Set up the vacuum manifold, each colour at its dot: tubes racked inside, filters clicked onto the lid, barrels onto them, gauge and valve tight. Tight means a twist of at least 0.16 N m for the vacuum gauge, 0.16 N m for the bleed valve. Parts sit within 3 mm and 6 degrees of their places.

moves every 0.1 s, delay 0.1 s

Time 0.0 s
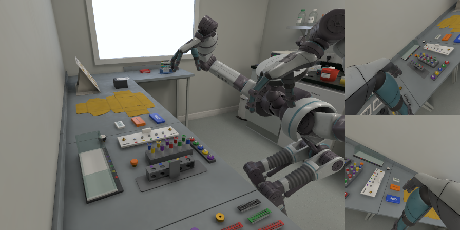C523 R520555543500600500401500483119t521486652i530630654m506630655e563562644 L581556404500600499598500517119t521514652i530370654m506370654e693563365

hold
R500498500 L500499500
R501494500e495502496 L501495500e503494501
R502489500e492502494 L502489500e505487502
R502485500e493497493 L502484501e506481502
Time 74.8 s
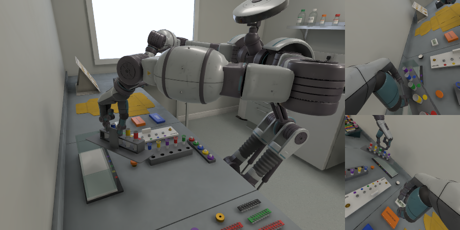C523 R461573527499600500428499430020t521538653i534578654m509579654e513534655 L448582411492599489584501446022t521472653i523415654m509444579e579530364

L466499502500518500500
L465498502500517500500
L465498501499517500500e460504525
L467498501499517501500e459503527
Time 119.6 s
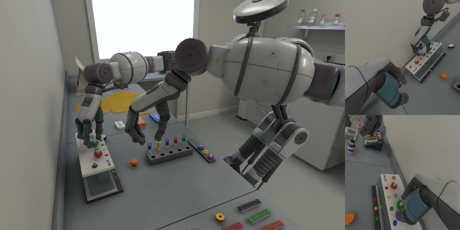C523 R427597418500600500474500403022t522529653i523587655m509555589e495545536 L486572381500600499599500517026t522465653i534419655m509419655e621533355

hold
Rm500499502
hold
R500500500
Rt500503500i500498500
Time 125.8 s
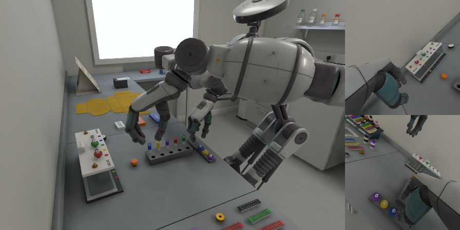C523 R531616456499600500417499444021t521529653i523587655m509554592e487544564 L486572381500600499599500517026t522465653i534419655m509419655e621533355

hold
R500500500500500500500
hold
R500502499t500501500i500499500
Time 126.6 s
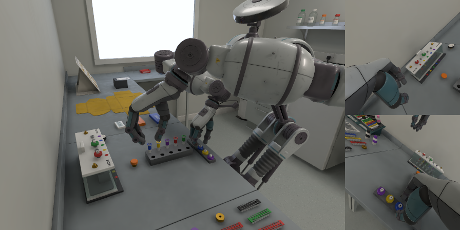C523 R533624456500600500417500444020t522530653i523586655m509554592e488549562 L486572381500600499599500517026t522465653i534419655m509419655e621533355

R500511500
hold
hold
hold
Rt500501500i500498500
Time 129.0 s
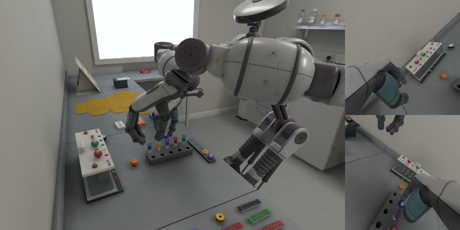C523 R490605444500600501412500452011t522536653i524579655m509555580e487537568 L486572381500600499599500517026t522465653i534419655m509419655e621533355

R449490485500503500500e501497491
R449490485499503501500e501498490
R449492487499503501500e501500488
R448489486499504501500e502498484
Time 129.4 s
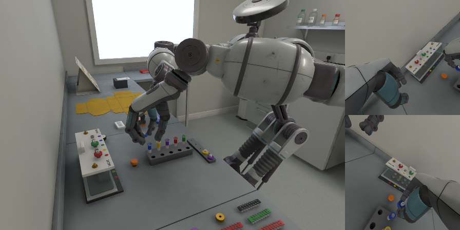C523 R468601438501600501410501457011t522536653i524579655m509556579e487536565 L486572381500600499599500517026t522465653i534419655m509419655e621533355

R449490486499504501500e503498481
R449490486500503501500e504499478
R449490486500503502500e505499476
R449491485499503501500e506501472
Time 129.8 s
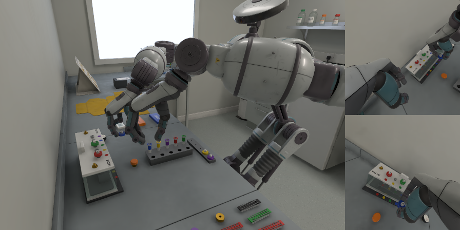C523 R446596433501600501408501461011t522536653i524579655m509556579e489535557 L486572381500600499599500517026t522465653i534419655m509419655e621533355

R451492486499503501500e507502470
R460499489500503501500e508504474
R473507492500502502500
R486506496
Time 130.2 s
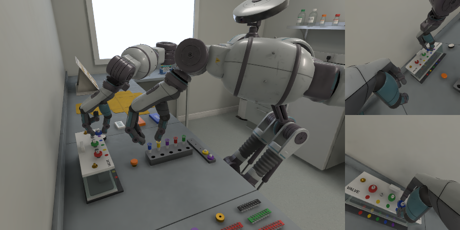C523 R426593427501600501406501465011t522536653i524579655m509556579e492535544 L486572381500600499599500517026t522465653i534419655m509419655e621533355

R496502498
hold
hold
R501505499
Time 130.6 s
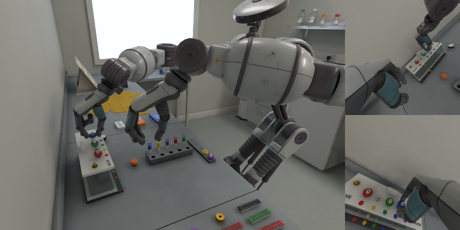C523 R423595426500600501406500466011t522536653i524579655m509556579e492537542 L486572381500600499599500517026t522465653i534419655m509419655e621533355

R501509498
R500509499t502512497i501489497
R498506500
R499505501
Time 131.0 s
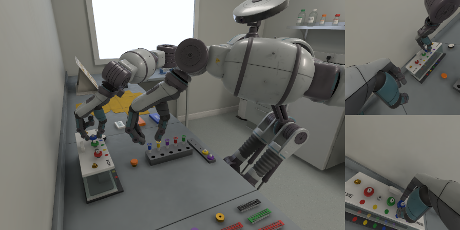C523 R423597426499600501406500466011t522536653i524579655m509556579e492538541 L486572381500600499599500517026t522465653i534419655m509419655e621533355

R500506500
R500504500
hold
hold
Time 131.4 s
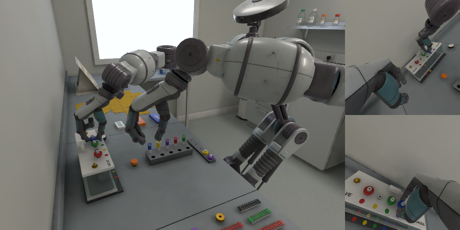C523 R423599426499600501406499466011t522536653i523579655m509556579e492539541 L486572381500600499599500517026t522465653i534419655m509419655e621533355

Rt501509498i501492498
Rt500503499i500497499
Rt500499500i500501500
hold
R500502500t500499500i500501500
Ri500501500
Rt500497500i499503500
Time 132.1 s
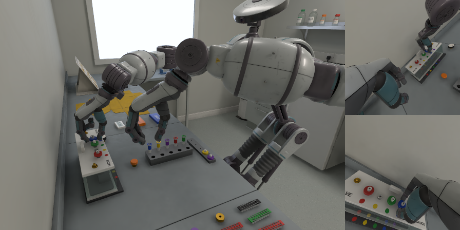C523 R423599426499600501406499466014t522534653i523580655m509556579e492540541 L486572381500600499599500517026t522465653i534419655m509419655e621533355

Rt500494500i499507500m500499504
Ri499505500m500498509
Rt500497500m500498509
Rm499499509
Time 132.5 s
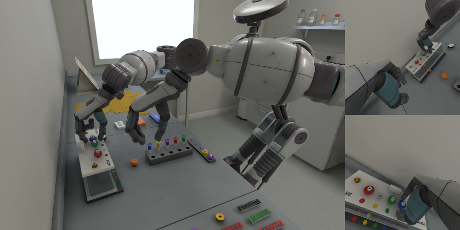C523 R423599426499600501406500466021t521529653i522586655m509555583e492540541 L486572381500600499599500517026t522465653i534419655m509419655e621533355

R500497500t500501500m500500503
R500493500m500500503
R501489500m500501503
R501489501
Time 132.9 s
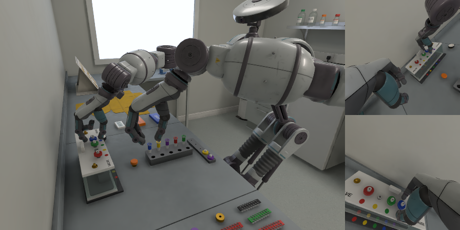C523 R422598426499600501406500466021t521529653i522587655m509554590e492539541 L486572381500600499599500517026t522465653i534419655m509419655e621533355

R501493501
hold
hold
hold
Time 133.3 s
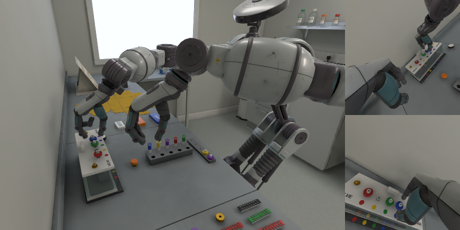C523 R423595426499600501406499466021t522529653i522587655m509555593e492538542 L486572381500600499599500517026t522465653i534419655m509419655e621533355

Rt500503500i501496500
Rt500504500i501495500
Rt500504500i501495500
Rt500504500i500495500
Rt500503500i500495500
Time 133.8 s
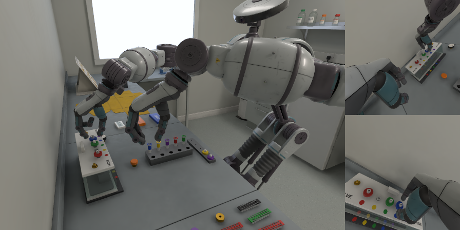C523 R423595426499600501406500466015t522533653i523582655m509555593e492538542 L486572381500600499599500517026t522465653i534419655m509419655e621533355

Rt499503500i500495500
Rt500503500i501495500
Rt500504500i501495500
Rt500504500i501495500
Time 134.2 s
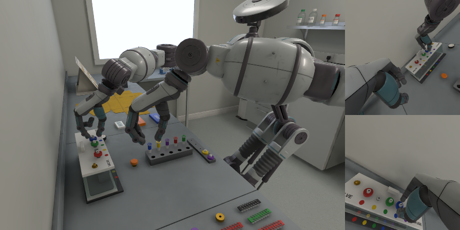C523 R423595426499600501406500466009t521536653i524576655m509555593e492538542 L486572381500600499599500517026t522465653i534419655m509419655e621533355

Rt500504500i500496500
Rt500504500
Rt500504500i500499500
Rt500504500
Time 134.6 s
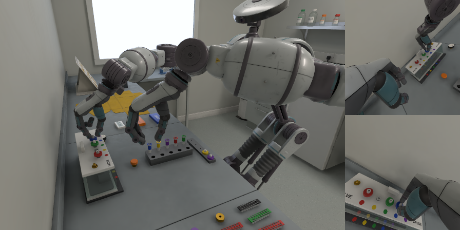C523 R423595426499600501406500466002t522541653i524572655m509555593e492538542 L486572381500600499599500517026t522465653i534419655m509419655e621533355

Rt500501499i501496499
Rt501507498i502489497m500500497
Rt501513495i503484494m500499496
R500503500t501510497i502489496
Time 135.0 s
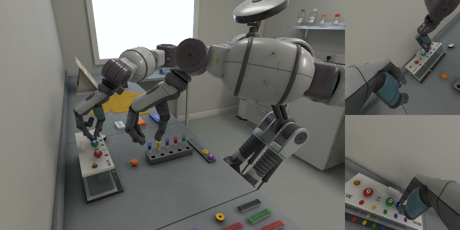C523 R423595426499600501406499466000t522545652i525570655m509555592e492538542 L486572381500600499599500517026t522465653i534419655m509419655e621533355

R500508500t500503499i500495498m500500496e500501500
R501514500t500499501i500498500m500500496e500503500
R501519500t500498501i500499500
R500524500m500500499
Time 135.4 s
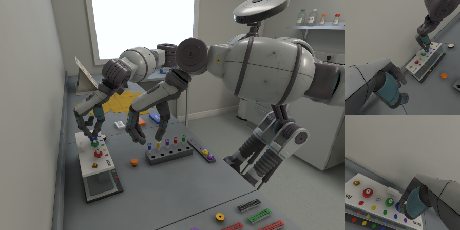C523 R423595426499600500406499466000t521549651i525567654m509554587e492537542 L486572381500600499599500517026t522465653i534419655m509419655e621533355

R499528501m500500501
R500529501
hold
R500524501
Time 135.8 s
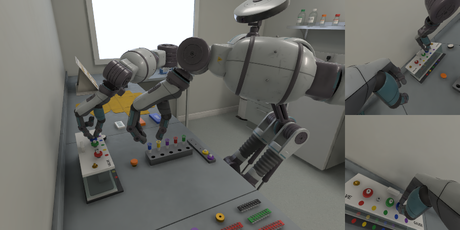C523 R423596426497600499406497466000t520545652i525568654m509554586e492538542 L487572381500600499599500517026t522465653i534419655m509419655e621533355

R500516500
R500508500
R501501501
R501497501
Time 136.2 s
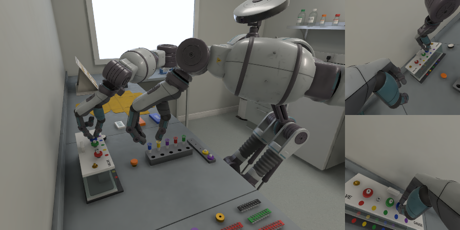C523 R423596426498600500406498466000t520545652i525568654m509554587e492538542 L486572381500600499599500517026t522465653i534419655m509419655e621533355

Ri500496499m500500501
Ri500496499
Rt500502499
hold
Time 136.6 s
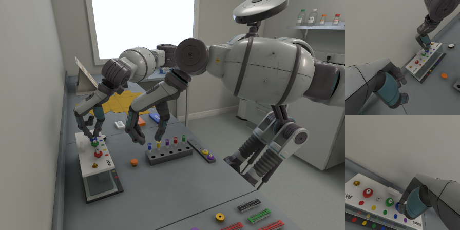C523 R423595426499600501406499466000t521547652i525567654m509554587e492537542 L486572381500600499599500517026t522465653i534419655m509419655e621533355

R503494500t501500500i500500499e500493502
R509483501t500492501i499509501m500500502e499486505
R521481502t500484501i498518501m500500505e497487511
R537494504t499483501i497520501e495494517
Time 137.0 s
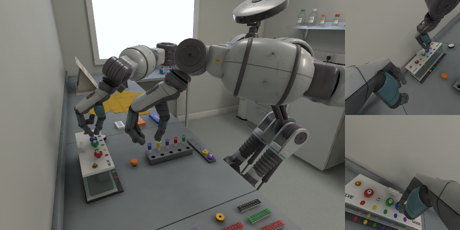C523 R424592426499600501406499466000t522546652i525568654m509554588e492535543 L485572381500600499599500517026t522465653i534419655m509419655e621533355

R548508505500499499500e494500520
R549512505i499506500e496499520
R549514505500499499500e497500516
R550514504e497503511
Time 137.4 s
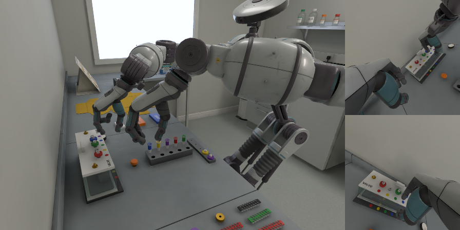C523 R442592428499600500406499465020t521530653i522587655m509554592e490533551 L486572381500600499599500517026t522465653i534419655m509419655e621533355

R551516505500499499500e497506510
R551515504500498499500e498505507
R550512504e500500502
R550515504501499499500
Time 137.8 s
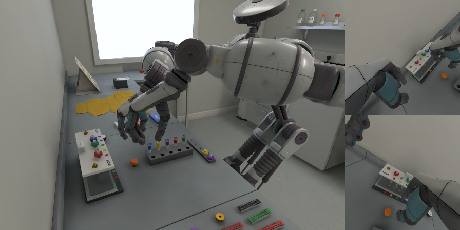C523 R464598430499600499407498463021t521529653i522587655m509554593e489534556 L486572381500600499599500517026t522465653i534419655m509419655e621533355

R550514504
R551515504501499499500e500507497
R550514504e501504493
R550514504500499500500e501505493
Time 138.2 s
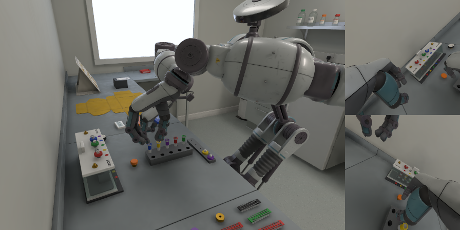C523 R485604432499600499407499462021t521529653i522587655m509554593e489537555 L486572381500600499599500517026t522465653i534419655m509419655e621533355

R550513504500498500500e502507490
R551514505e503508487
R550514505501499499500e504508484
R550514504e504522485
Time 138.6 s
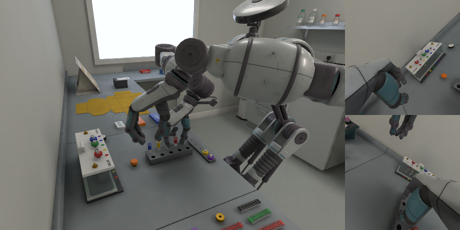C523 R506610434499600499408498460021t521529653i522587655m509554593e490539551 L486572381500600499599500517026t522465653i534419655m509419655e621533355

R550514503500499499500e506548486
R550514504500499500500e510566487
R549514504e513559484
R547513504501499500500e513537481
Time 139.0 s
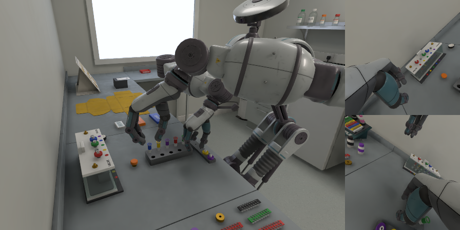C523 R528615435499600499409499459021t521529653i522587655m509554593e492557545 L486572381500600499599500517026t522465653i534419655m509419655e621533355

R536510502e509518484
R518505501
hold
hold
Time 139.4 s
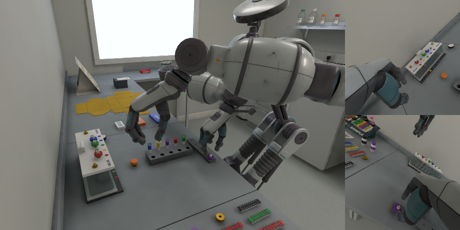C523 R542619437499600499409499458021t521529653i522587655m509554593e497567539 L486572381500600499599500517026t522465653i534419655m509419655e621533355

hold
hold
R499508500500499500500
R499516501e503519506
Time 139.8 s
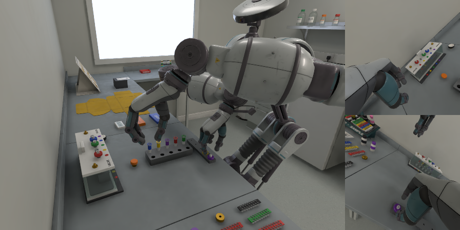C523 R542619437499600500409499458021t521529653i522587655m509554593e497567539 L486572381500600499599500517026t522465653i534419655m509419655e621533355

R499519501e506533508
R500517500e508535507
R500511500e506522504
R501504500500500500500
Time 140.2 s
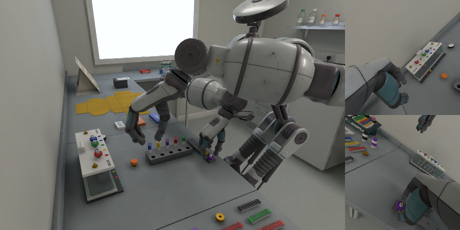C523 R542626437500600500409499458021t521529653i522587655m509554593e499578541 L486572381500600499599500517026t522465653i534419655m509419655e621533355

hold
hold
Rt500502500i500499500
Rt500505500i500496500
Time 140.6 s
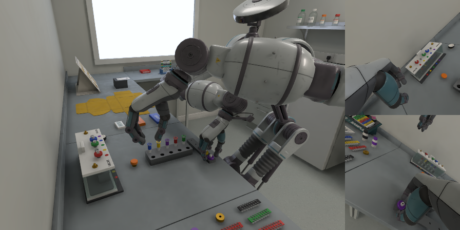C523 R542627437500600500409499458021t521529653i522587655m509554593e499580542 L486572381500600499599500517026t522465653i534419655m509419655e621533355

hold
Rt500504500i500496500
Rt500503500i500495500
Rt500503500
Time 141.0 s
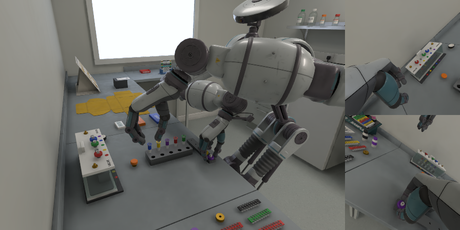C523 R542627437500600500409499458014t521534653i523583655m509554593e499580542 L486572381500600499599500517026t522465653i534419655m509419655e621533355

Rt500499500i500495500
Rt500501499i500498499
Rt501505499i501495499m500500498
Rt501506499m500500496
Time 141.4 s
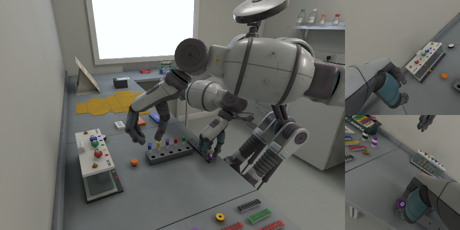C523 R542627437500600500409499458013t521534653i523580655m509554593e499579542 L486572381500600499599500517026t522465653i534419655m509419655e621533355

R500498500t501507499i501495499
R500484500t501507499i501493499m500500496
R496470500t501508499i501492498m500500496
R480467499t501509498i501491497m500500496e491480507
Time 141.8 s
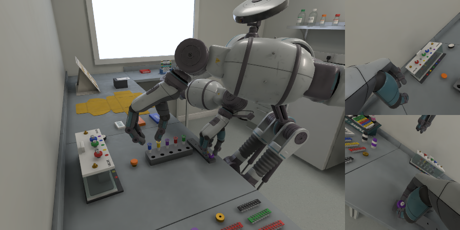C523 R542623437500600499409499458011t522536653i523579655m509554588e499579541 L486572381500600499599500517026t522465653i534419655m509419655e621533355

R463473499t500511498i501489497m500500496e487478517
R450479499t501512497m500500496e487481524
R446484499e488485525
R444486499t501512497i502488497m500500497e490486524
